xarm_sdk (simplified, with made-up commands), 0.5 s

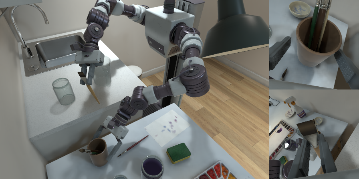R 667 264 1111, 49 67 -56, 73 -67 -17, 19. L 696 396 850, 78 23 -58, 28 -96 0, 104. Camera 745 780 1522, -37 -64 -67, -86 51 -1
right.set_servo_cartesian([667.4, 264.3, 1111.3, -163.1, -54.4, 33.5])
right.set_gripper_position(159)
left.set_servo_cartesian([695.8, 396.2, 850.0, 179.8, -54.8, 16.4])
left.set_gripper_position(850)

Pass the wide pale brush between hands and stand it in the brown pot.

right.set_servo_cartesian([666.9, 264.1, 1111.6, -163.0, -54.4, 33.5])
right.set_gripper_position(0)
left.set_servo_cartesian([718.8, 402.9, 840.6, 179.7, -55.0, 16.4])
